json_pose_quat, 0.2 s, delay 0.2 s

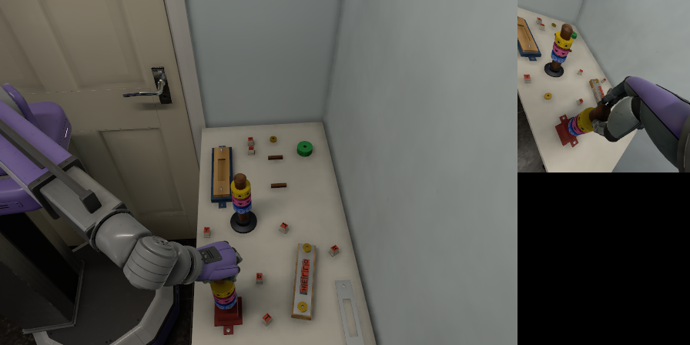R 548 -389 225, 0 1 -100, 90 43 0, 25, tips 15 27 122, 23 66 123, 6 66 123, -8 29 64, -17 31 57. Base. Camera 590 -755 982, 8 63 -77, 99 -15 -2
{"arm": {"position": [0.548, -0.389, 0.225], "rotation": [0.002, -0.532, -0.846, -0.003], "gripper": 0.025, "thumb": [0.015, 0.027, 0.122], "index": [0.023, 0.066, 0.123], "middle": [0.006, 0.066, 0.123], "ring": [-0.008, 0.029, 0.064], "little": [-0.017, 0.031, 0.057]}, "base": [0.000, 0.000, 0.000]}

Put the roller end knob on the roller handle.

{"arm": {"position": [0.549, -0.389, 0.221], "rotation": [0.002, -0.533, -0.846, -0.003], "gripper": 0.010, "thumb": [0.018, 0.049, 0.114], "index": [0.022, 0.054, 0.120], "middle": [0.006, 0.056, 0.119], "ring": [-0.008, 0.029, 0.063], "little": [-0.016, 0.031, 0.058]}}
